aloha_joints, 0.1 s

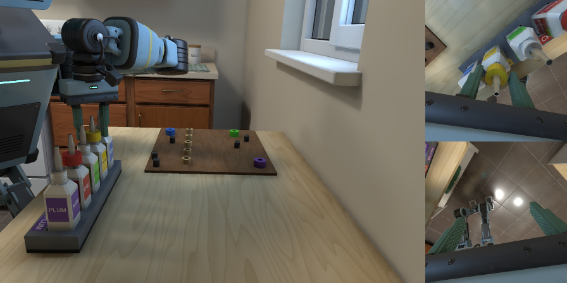R joints 153 62 -78 124 -56 112 -110, 358 -279 1041, 0 0 -100, 0 -100 0, 110. L joints 131 31 -79 116 102 -100 -104, 426 96 921, 0 -1 -100, -20 -98 1, 44. Torso joints 294. Base. Camera 1062 -317 1153, -56 76 -32, 80 60 4
[2.286, 0.536, -1.385, 2.030, 1.772, -1.738, -1.818, 0.40, 2.668, 1.088, -1.366, 2.165, -0.981, 1.947, -1.923, 1.00, 0.294, 0.000, 0.000, 0.000]

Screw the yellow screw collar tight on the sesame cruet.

[2.335, 0.540, -1.429, 2.024, 1.803, -1.704, -1.322, 0.40, 2.675, 1.084, -1.362, 2.160, -0.975, 1.952, -1.922, 1.00, 0.291, 0.000, 0.000, 0.000]
